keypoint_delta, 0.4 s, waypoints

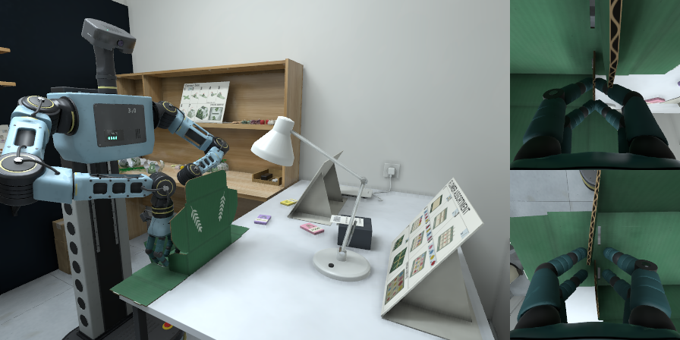R -260 425 748, 0 100 0, 47 0 88, 21, tips 19 -18 131, 19 19 131, -19 19 131, -19 -19 131. L -119 403 933, 56 78 -29, 46 0 89, 0, tips 18 5 130, 19 -8 130, -19 -4 129, -19 5 129. Base. Camera 1212, 0 21 98, 100 -1 0

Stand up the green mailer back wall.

R500500500506500510495500489t500506500i500494500m500494500r500506500 L500504500498502502498503502t501480488i497533476m500529478r500471479 B500500500
